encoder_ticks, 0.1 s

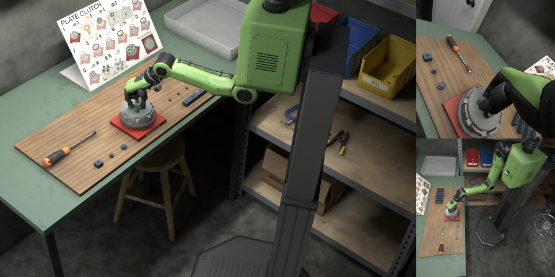R joints 4 1 98 -65 -2, 511 -166 971, 0 -4 -100, 100 2 0, 5, tips 15 33 125, 16 62 125, 6 44 69, -10 40 62. Torso joints 928. Base. Camera -66 1321 2317, 15 -71 -69, -97 -24 4
2094,2061,3165,1306,2029,5,15,33,125,16,62,125,6,44,69,-10,40,62,928,0,0,2048

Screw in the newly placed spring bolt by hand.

2095,2061,3165,1306,2029,6,15,30,125,15,65,126,6,44,71,-10,41,63,928,0,0,2048
